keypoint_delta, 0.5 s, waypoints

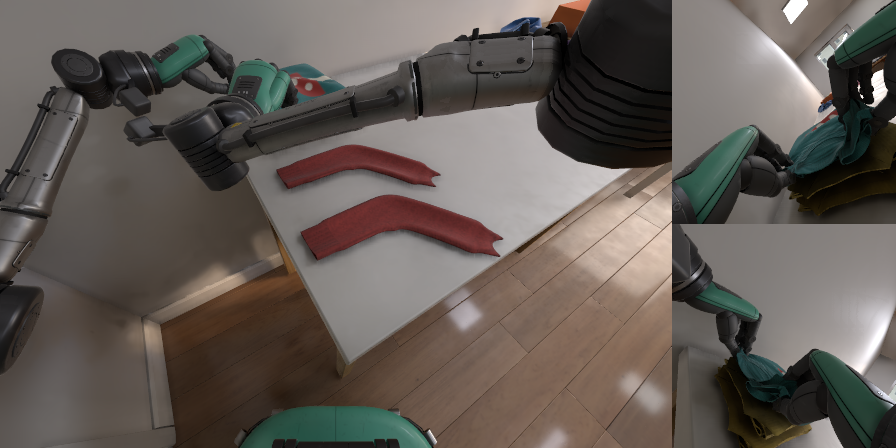R -115 218 413, 9 72 69, 8 -70 71, 3, tips 14 34 125, 22 53 126, 1 52 127, -13 48 122, -28 49 110. L -197 220 505, 51 71 49, -51 70 -50, 0, tips 16 -37 126, 22 -53 127, 1 -51 126, -12 -47 122, -28 -49 109. Base. Head 0 32. Camera 1086, 0 81 59, 100 0 0

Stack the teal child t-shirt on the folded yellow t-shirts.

R499501500501497503500503497t505538482i498481491m504488493r500500500l500501500 L500502500499500500499500500t503462481i497523490m503511494r500499500l500499500 B500500500
